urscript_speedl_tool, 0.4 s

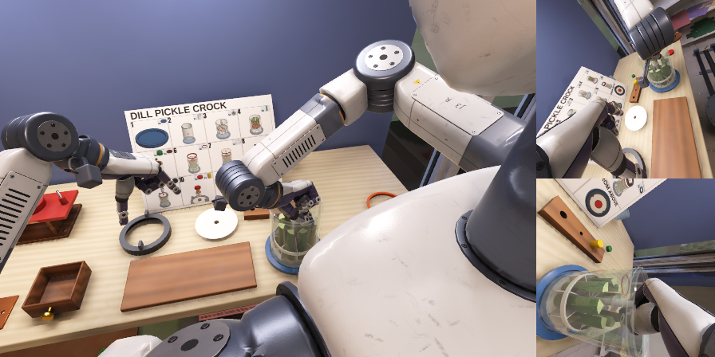R 83 493 450, 58 78 -22, 37 -1 93, 0, tips 14 43 124, 17 52 126, 7 45 65, -10 43 57, -22 42 52. L -245 404 423, 0 100 1, -70 0 -71, 71, tips 16 12 123, 15 -105 124, 6 -44 74, -10 -40 66, -21 -39 60. Base. Camera 621, -1 63 78, 100 2 0

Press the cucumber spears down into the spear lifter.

speedl(in_tool([0.001, -0.005, -0.001, -0.23, 0.00, -0.25]), a=5) # right
rq_move(255) # right
set_thumb([0.000, -0.015, 0.007]) # right
set_index([-0.002, 0.013, 0.005]) # right
set_middle([0.000, 0.000, 0.004]) # right
set_ring([0.000, -0.002, 0.001]) # right
set_little([-0.001, -0.003, 0.002]) # right
speedl(in_tool([0.000, 0.000, 0.000, 0.00, 0.00, 0.00]), a=5) # left
rq_move(66) # left
set_thumb([0.000, 0.000, 0.000]) # left
set_index([0.000, 0.000, 0.000]) # left
set_middle([0.000, 0.000, 0.000]) # left
set_ring([0.000, 0.000, 0.000]) # left
set_little([0.000, 0.000, 0.000]) # left
set_base([0.000, 0.000, 0.000])
